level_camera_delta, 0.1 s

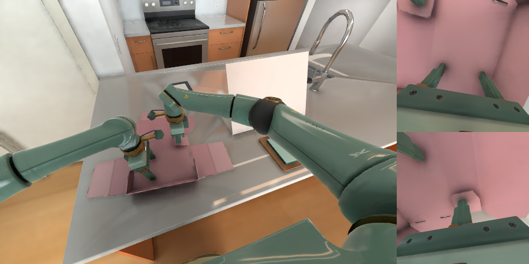R -84 492 416, 0 100 1, -21 -1 98, 0. L -173 505 295, 20 98 5, 22 0 -98, 80. Base. Camera 521, 0 73 68, 100 0 0

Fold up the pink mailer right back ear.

R498507501500500500500 L500510500500501500501 B500500500
